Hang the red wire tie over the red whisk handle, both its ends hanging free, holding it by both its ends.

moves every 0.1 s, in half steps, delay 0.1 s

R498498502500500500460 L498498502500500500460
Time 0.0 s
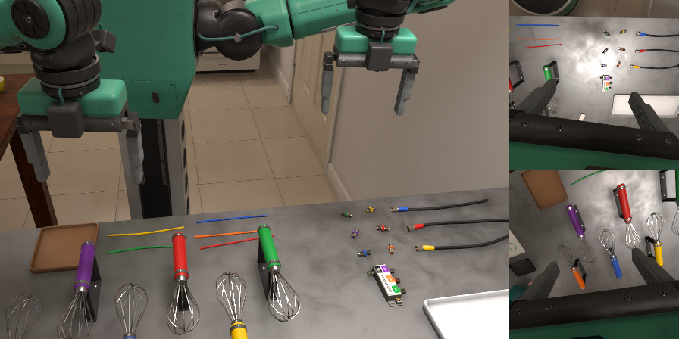C535 R450593372500600500600500501110e363552403 L547590419500600500600500500110e591556498

R498502506500504498460 L494504502500494500460
R500508510502510498460 L490514504500486500460
R502520518506522496462 L480530504502468502460
R504532528508534492500 L470548506504450504460
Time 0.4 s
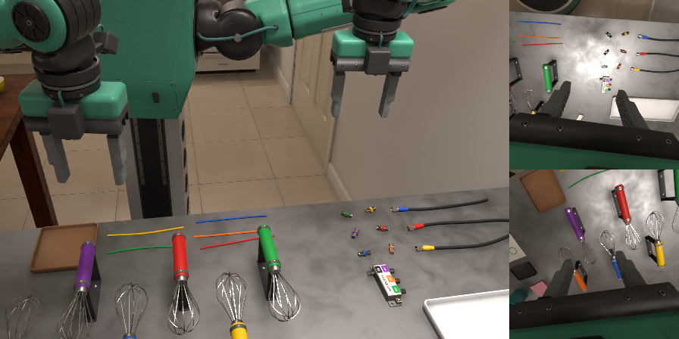C535 R451595374502600502600499493044e362553402 L545593419499600501599501512048e591557497

R505540534510542490500 L462560505504438506476
R505542538512544490500 L460566505504434506500
R507542538512546490500 L460568505504432506500
R507542538512546490500 L460570507504432506500e502510488
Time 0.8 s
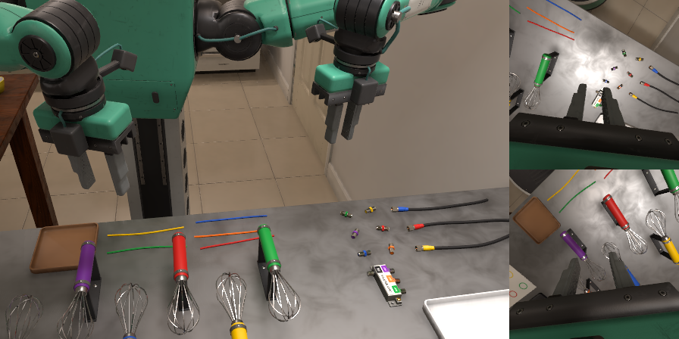C535 R452604381510599508592494461044e358559401 L537607420494600503583503556024e591557496

R505544538512546488500 L458568507502432506500
R505544538512548488500 L458568505502430506500
R505544538512548490500 L458570505504430506500
R507544538512546490500e478520500 L458574505504432508500
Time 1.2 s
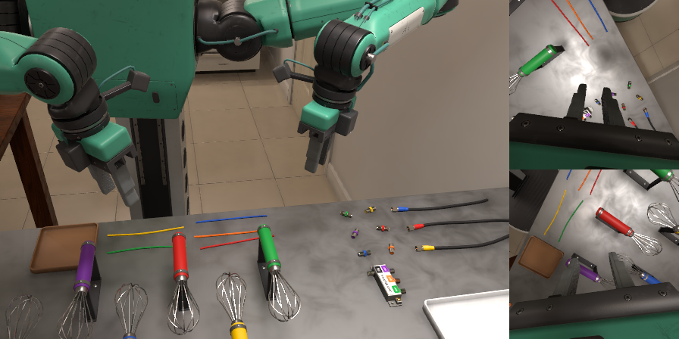C535 R454614388521597511573492432044e352564401 L529622421489599502546503589024e591557493

R509544538512546490500 L458580503502434506500
R509544538512546490500 L458586501502436506500
R513546536512546488500 L458592499502442506500
R519550532512546488500 L462594497502450504500
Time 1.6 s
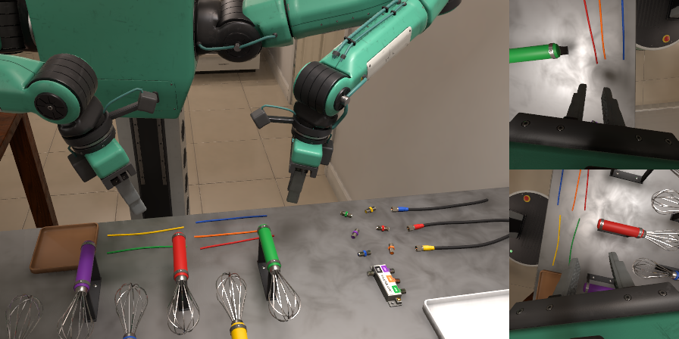C535 R457624396531594511546495411044e348569401 L520641421485599498502502600024e589553485

R524550530510542490500 L466586497502460504500
R524542526508536492500 L470574498500468504500
R518532522506526494500 L478554498500476502500
R512518516504518496500 L486534500500484502500
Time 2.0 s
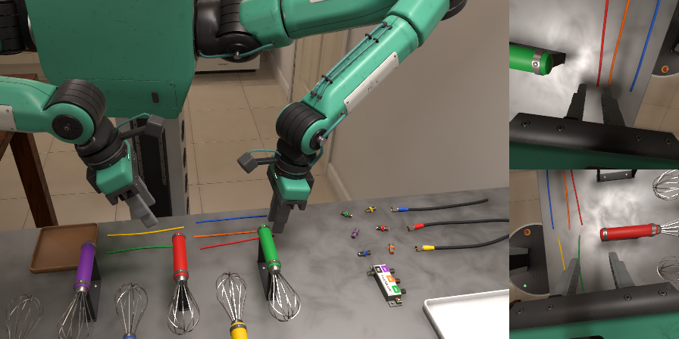C535 R462633401539592507521499402044e348573400 L514657420484599496477500597024e585551470

R504508508502510498500 L492516500
R500502504
hold
L498498502
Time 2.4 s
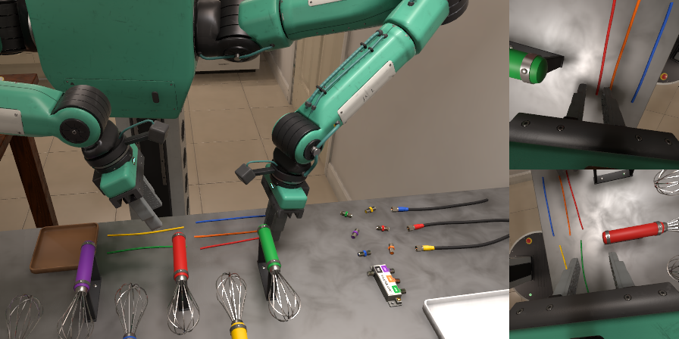C535 R463635402540591507516500401044e349574400 L513659420483598496474500596024e584552468

hold
hold
hold
R496496502 L498496502
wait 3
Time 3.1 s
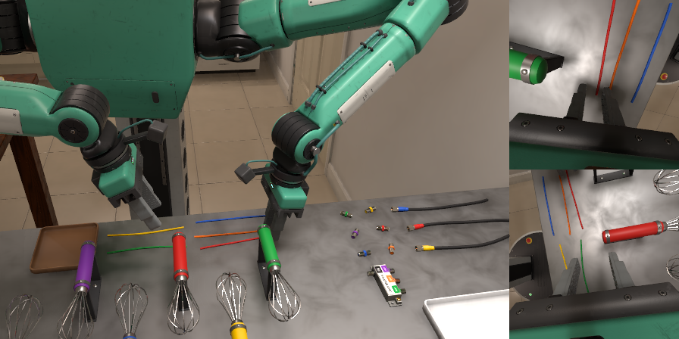C535 R462634402540591507517500401044e348574400 L513659420483598496474500597024e584552468

L500498502500498500489
L500502506
L500504508
L498506508
L498506506498498498500
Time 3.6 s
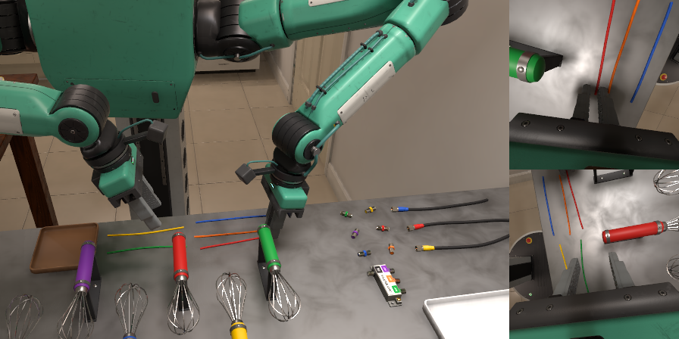C535 R462634402540591507517500401044e348574400 L514660421483598496473500596013e585553469

L498508506
L500508506
L500508504
L498506502
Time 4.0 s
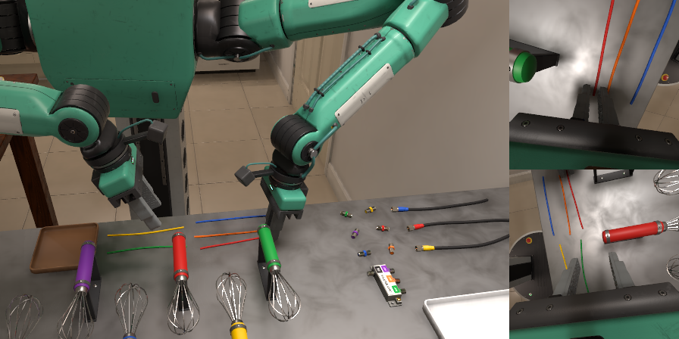C535 R462634402540591507517500401044e348574400 L514662422484599495472500596013e585553468

L498506500
L498498502
hold
hold
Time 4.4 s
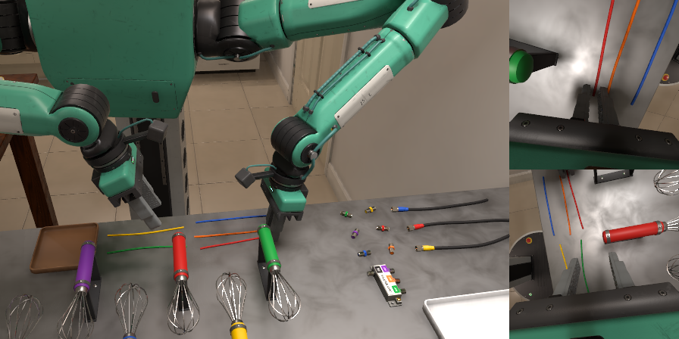C535 R462635402540591507517500401044e348574400 L514662422484599495472500596013e584553467

hold
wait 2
L498498502500500500487
hold
hold
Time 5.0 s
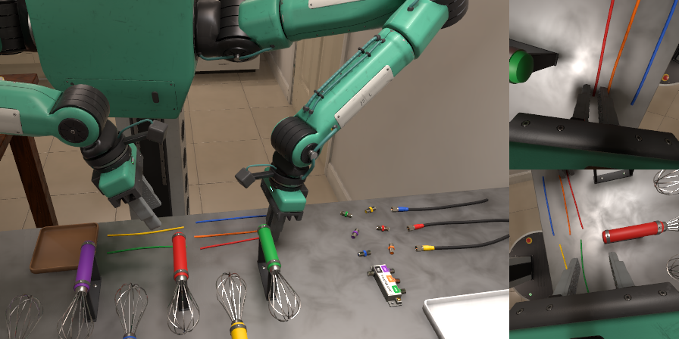C535 R462634402540591507517500401044e348574400 L514662422484599495472500596003e584553467

hold
hold
hold
R508506512 L498494502500502500500
R520518522 L496488502
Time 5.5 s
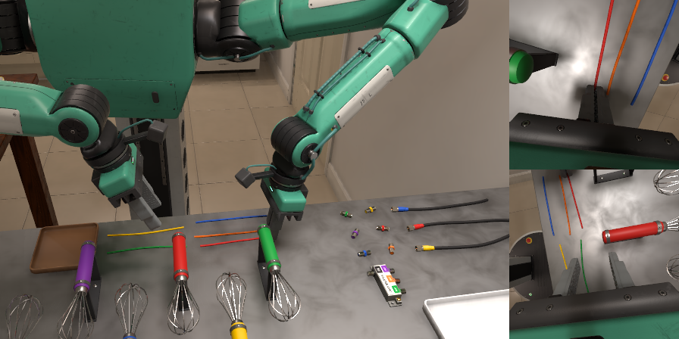C535 R463635402540591507516500401044e349574400 L514662422484599495473500596003e584553468

R533530535 L492482500500504500500
R541538541 L490480500500506500500
R541548541 L488478500500508500500
R535556537 L486480502500508500500
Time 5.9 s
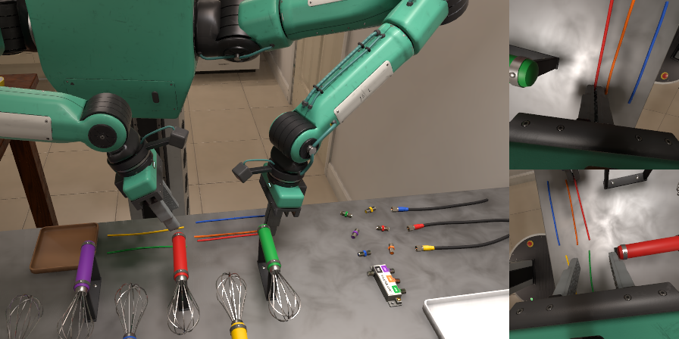C535 R471643410540591507517500401044e358577398 L512658421483598496476500597003e584551468

R526564528 L484480500500508500500
R516564518 L484482500500508500500
R508550510 L488488500500506500500
R504530508 L492492500500504500500
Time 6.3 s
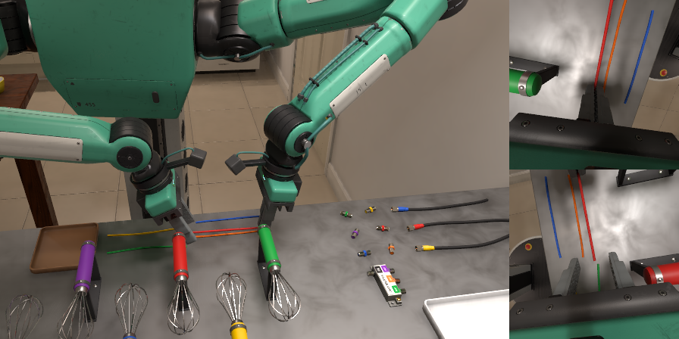C535 R476656414540591507517500401044e364585398 L509655421483599497482500598003e582549466

R500514506
L498496502
hold
hold
R500492500500500500474
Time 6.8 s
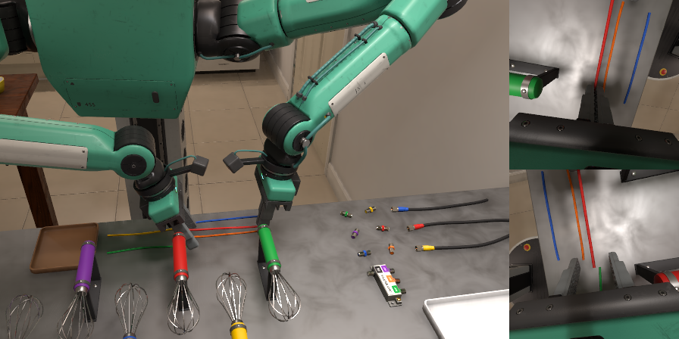C535 R476658414540591507517500401044e365586398 L509655421483598497482500598003e582549466

R500486500
R500484500
R498486502
hold
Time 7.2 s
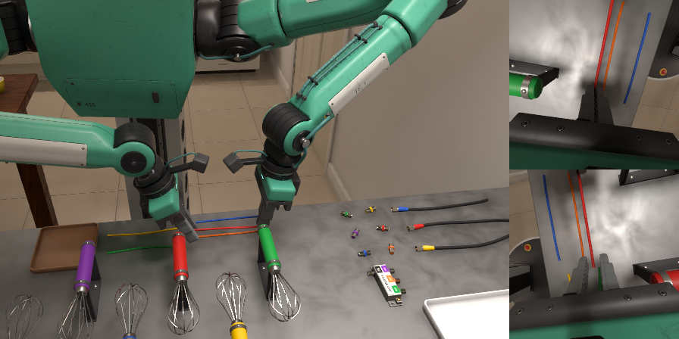C535 R476656414540591507517500401018e365585398 L509655421483598497482500598003e582549466

hold
R498498502500500500482
hold
hold
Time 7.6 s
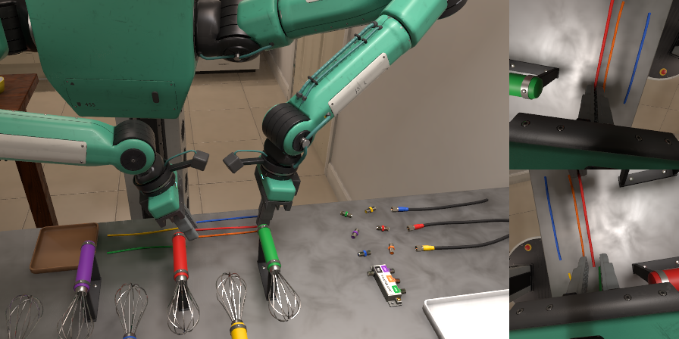C535 R476655414540591507517500401006e365584398 L509655421483598497482500598003e582549466

hold
hold
hold
R494486498e494488500 L494486498e496500496
R488470494e486480500 L488470494e492486496
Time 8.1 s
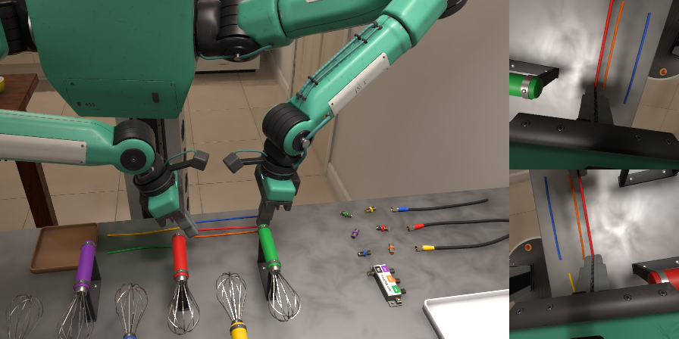C535 R476654414540591507517500401002e364584398 L509654421483598497482500598003e582548466

R478450486e474472502 L478450486500502500500e492486496
R468436475e462468503 L468434475e478462486
R461430467e452466505 L459430467e466450473
R453434459500502500500 L453434457
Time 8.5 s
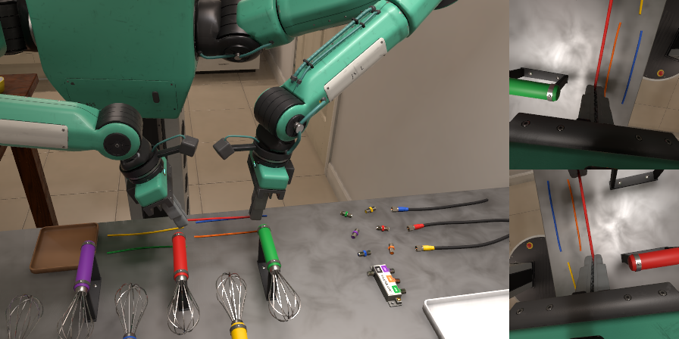C535 R470642409540591506516500401002e357577399 L503642416483599497483500599003e578541463

R453454443 L451454443
R455474427 L453474427500502502500
R459496421 L455494419
R463510425 L461504423
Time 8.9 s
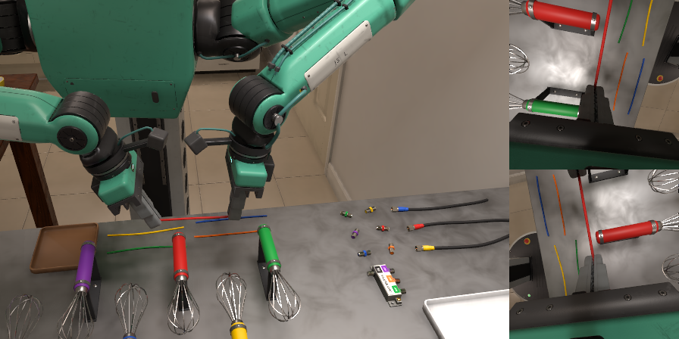C535 R461636395540591507516500401002e347576400 L494636401483599498484499599003e567535451

R477524448 L471514448498500500500
R488532472 L482520472
R496528490500498498500 L490518488
R500518496 L494512494
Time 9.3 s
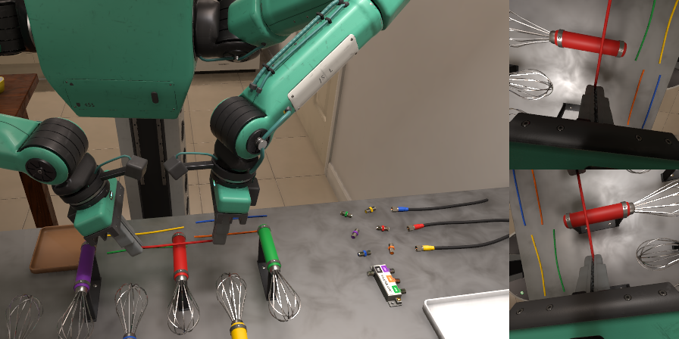C535 R457642386540591507516500401002e344580401 L490640393484599498484500599003e561535442

R502510500
hold
hold
hold
R506512506498500500509 L496510502498500508509
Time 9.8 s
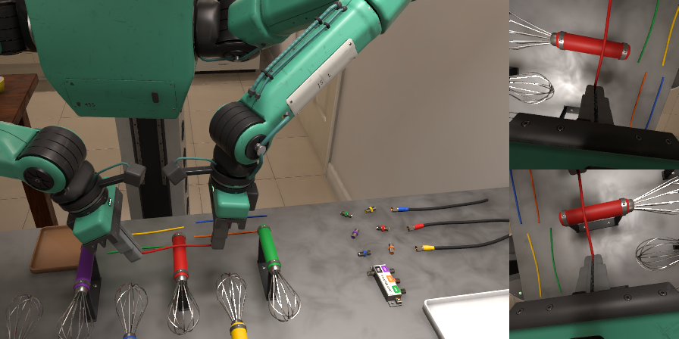C535 R456643386541591507516500401002e344581401 L490641393483599498484500599003e561535441

R510524506 L494522502496498516500
R518536508500500500509 L488534502494498526509
R524542508 L480540500493500532500
R530542510500500496500e526524494 L472538500493500532500e530560498
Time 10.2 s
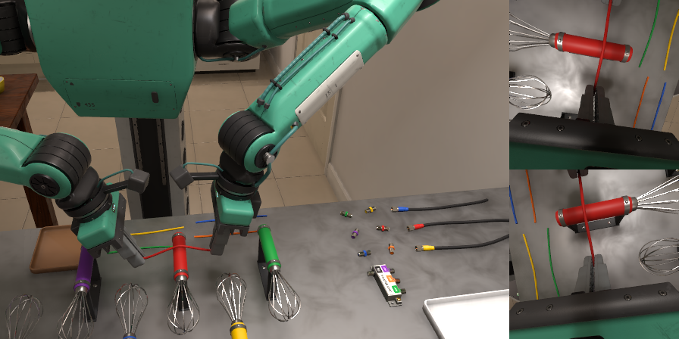C535 R458648386540591507516500401003e347585400 L488646392471596495483500599004e567544442

R534536511500500490500 L468532497494500528500e512540490
R536526511502500486500 L464524497496500524500e506534486
R534520509502500482500 L464518497496500522500e500530484
R530512506502500482500 L470510498496500518500e500524488
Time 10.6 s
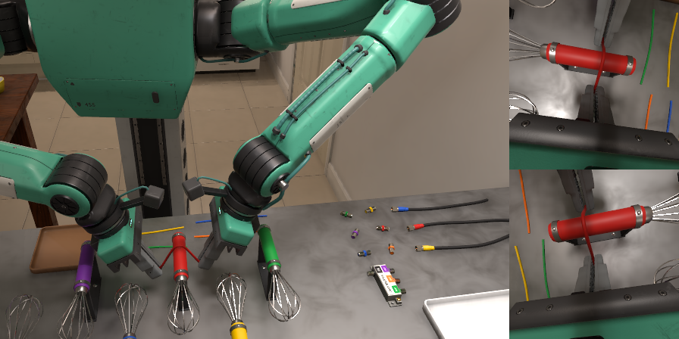C535 R465655388547588508516500401003e350591400 L481652391453588492484500599004e569551441

R522506506502500486500 L478506498498500512500e500518490
R512504504 L488502500498500506500
L494502502500500502500
hold
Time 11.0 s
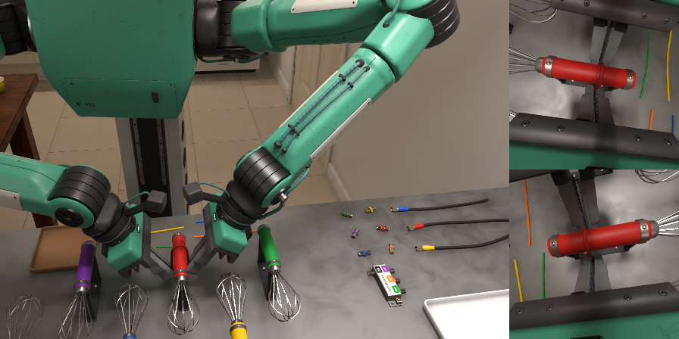C535 R470656388554584509516500401003e350594400 L478653391446583490483501599004e569553440

R500500502500500500500
R498500502
R496500502 L502500504
R492500502500500500525 L506500504500500498524
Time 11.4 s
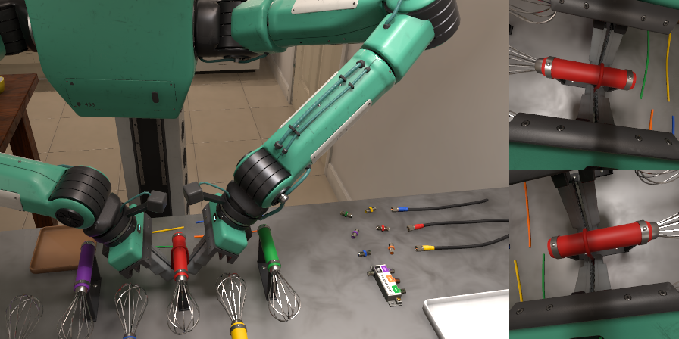C535 R469656388554584509516500401003e350594400 L478653391445583490483500599004e570554440

R492500500 L506500504
R492498500 L504500504
R492492500 L504492504
R488484500 L508484506
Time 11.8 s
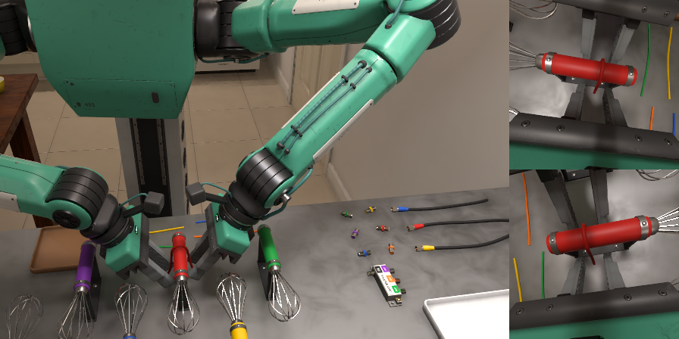C535 R468657388554584509516500401028e349594400 L479654391446584491483500599028e570554441

R480472500 L518472506e512490522
R470460498 L528460508e513480532
R458440495 L536438509e527484552
R452422493 L542420511e535490567
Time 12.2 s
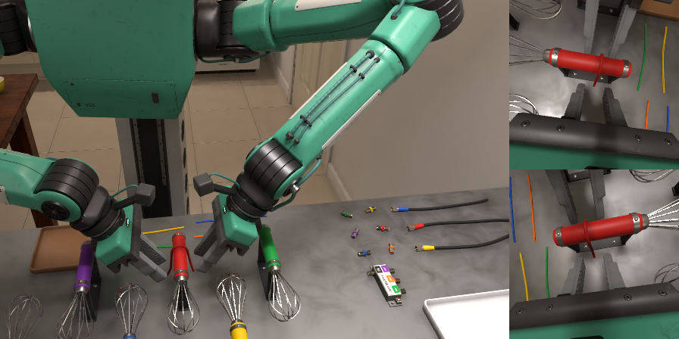C535 R464650387554584509516500401028e343590401 L484647392446584491483500599028e575550449

R452410495 L546410511
R456410495 L542410511
R464426495 L532424509
R472446498 L522446506
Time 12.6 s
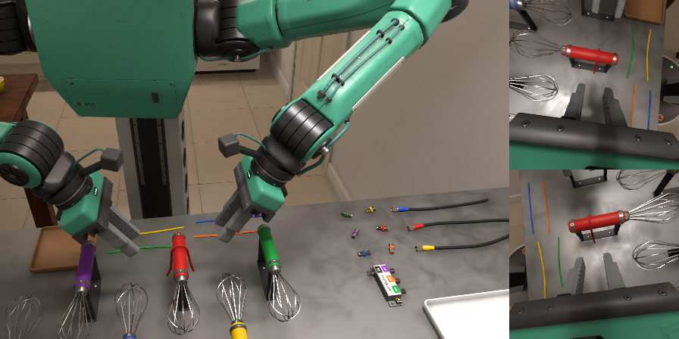C535 R454632386554584508516500401028e334581404 L493629394446583490483501599028e582549464

R484472500 L512472502
hold
hold
L498498502
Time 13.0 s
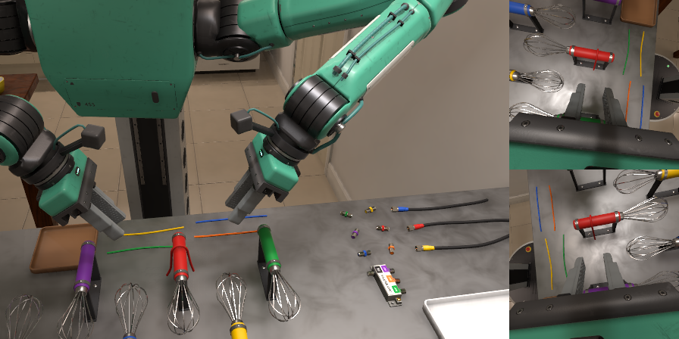C535 R452627386554584509516500401028e333580405 L495624394446584491483500599028e582549466

hold
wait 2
L496498502
hold
hold
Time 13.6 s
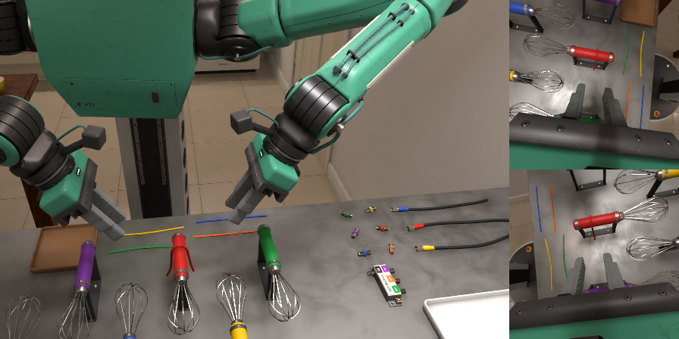C535 R452627386554584509516500401028e333580405 L495624394446584491483500599028e582549466

hold
hold
hold
hold
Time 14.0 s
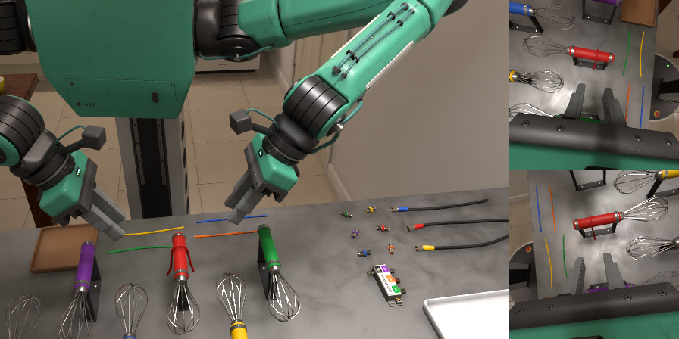C535 R452627386554584509516500401028e333580405 L495624394446584491483500599028e582549466

hold
hold
hold
hold
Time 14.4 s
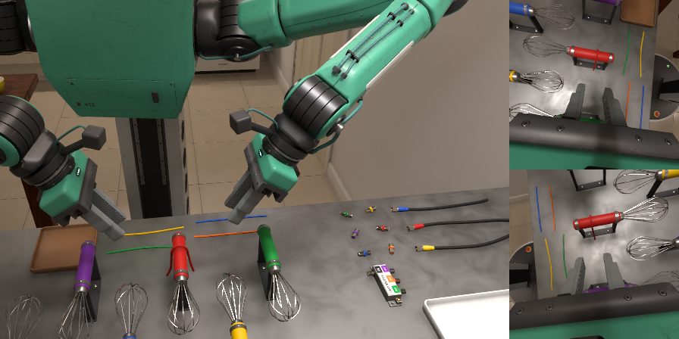C535 R452627386554584509516500401028e333580405 L495624394446584491483500599028e582549466

done
